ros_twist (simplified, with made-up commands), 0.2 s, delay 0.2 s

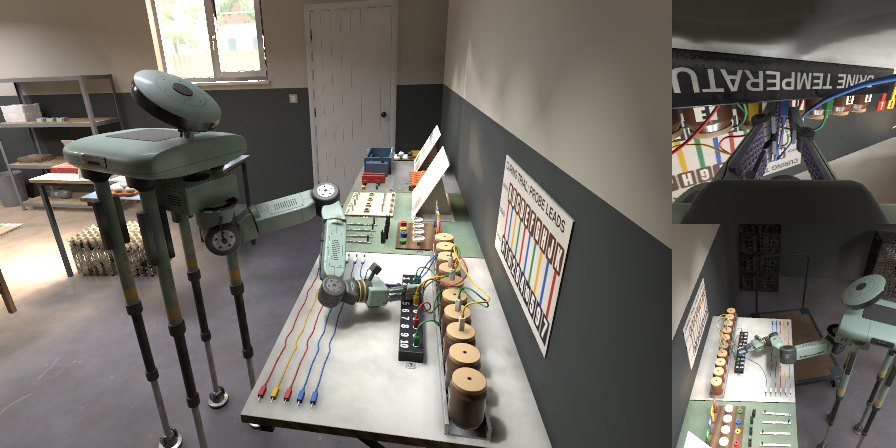R 801 177 881, 69 70 -16, -71 70 -2, 11. Base. Camera 1137 -781 1501, -49 79 -38, 86 51 -3

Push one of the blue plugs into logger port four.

twist: {linear: {x: 0.000, y: -0.001, z: 0.000}, angular: {x: 0.02, y: 0.01, z: 0.00}}
gripper: {position: 0.026}
cmd_vel: {linear: {x: 0.000, y: 0.000}, angular: {z: 0.00}}
